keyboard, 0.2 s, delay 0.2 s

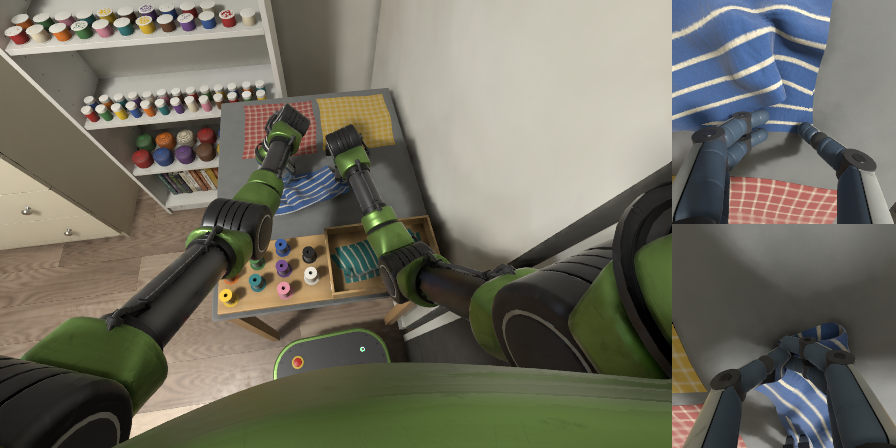R 16 793 566, 0 100 -1, 5 -1 -100, 0, tips 0 -4 142, 12 5 145, -12 7 143. L -180 790 549, 1 100 1, -99 2 -15, 32, tips 0 24 146, 12 -25 147, -12 -25 147. Base. Camera 808, 0 90 44, 100 0 0

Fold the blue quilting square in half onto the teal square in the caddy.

L> x16 thumb 0 -1 0 index 0 2 0 middle 0 2 0
